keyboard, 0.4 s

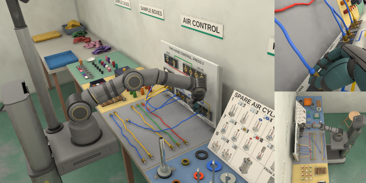R 223 794 1173, 35 94 -1, -44 18 88, 10, tips 14 29 104, 18 51 105, 3 51 105. Base. Camera 881, -6 48 88, 99 12 0

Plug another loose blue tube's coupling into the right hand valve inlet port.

> w1 x10
